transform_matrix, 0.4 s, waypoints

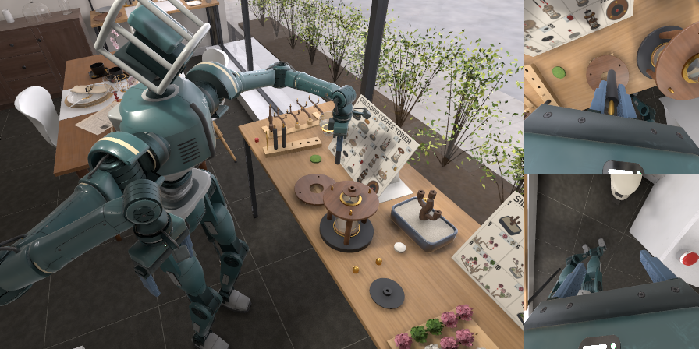R 268 -369 431, 0 0 -100, -12 -99 0, 97. L 449 400 261, 0 1 -100, 16 -99 -1, 19. Base. Camera 651 -659 1053, -34 67 -66, 91 40 -7
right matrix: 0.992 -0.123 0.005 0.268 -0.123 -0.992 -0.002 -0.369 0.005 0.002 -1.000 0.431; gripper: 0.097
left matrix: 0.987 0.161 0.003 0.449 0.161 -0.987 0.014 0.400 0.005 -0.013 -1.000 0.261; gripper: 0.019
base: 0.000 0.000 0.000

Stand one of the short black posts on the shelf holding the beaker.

right matrix: 0.992 -0.123 0.004 0.268 -0.123 -0.992 -0.001 -0.369 0.005 0.001 -1.000 0.431
left matrix: 0.986 0.169 0.001 0.558 0.169 -0.986 0.005 0.303 0.002 -0.005 -1.000 0.289; gripper: 0.009
